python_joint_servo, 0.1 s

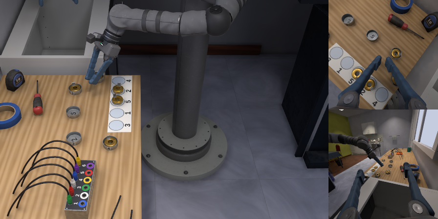R joints -10 44 29 104 -79 83 -96, 471 -379 224, 55 83 -7, 84 -54 10, 124. L joints 79 11 -93 85 -150 78 38, 642 -74 75, 50 -19 -85, -35 -93 0, 13. Camera 1475 759 983, -63 -39 -67, -55 83 4
right.servo_j([-0.171, 0.774, 0.507, 1.819, -1.383, 1.446, -1.675])
right.gripper.move(0.124)
left.servo_j([1.383, 0.197, -1.622, 1.478, -2.617, 1.368, 0.672])
left.gripper.move(0.013)

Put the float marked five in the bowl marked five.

left.servo_j([1.386, 0.331, -1.639, 1.626, -2.657, 1.425, 0.750])
